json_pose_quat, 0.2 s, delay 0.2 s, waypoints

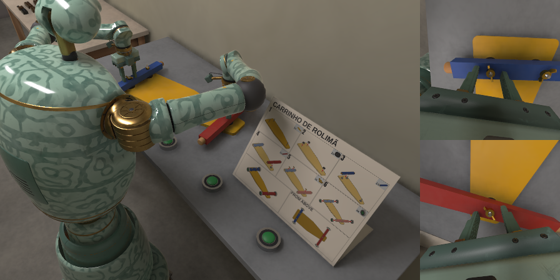R 570 -195 870, 0 0 -100, 85 53 0, 46. L 501 306 868, 1 0 -100, 99 -17 1, 46. Base. Camera -288 -768 1648, 59 46 -67, 62 -79 1
{"right": {"position": [0.570, -0.195, 0.870], "rotation": [0.001, -0.484, -0.875, 0.000], "gripper": 0.046}, "left": {"position": [0.501, 0.306, 0.868], "rotation": [0.001, 0.764, 0.645, 0.003], "gripper": 0.046}, "base": [0.000, 0.000, 0.000]}

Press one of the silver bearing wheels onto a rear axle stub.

{"right": {"position": [0.570, -0.195, 0.874], "rotation": [0.001, -0.488, -0.873, 0.002]}, "left": {"position": [0.500, 0.305, 0.874], "rotation": [0.002, 0.765, 0.644, 0.003]}}
